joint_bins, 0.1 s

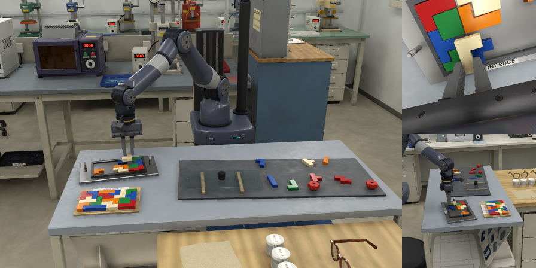R joints 44 51 61 0 68 -51, 470 -388 54, 0 1 -100, 13 -99 -1, 16. Torso joints 424. Base. Camera 1923 -259 716, -92 9 -38, 10 99 0

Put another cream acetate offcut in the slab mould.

128 128 128 128 128 128 27 128 128 128 128
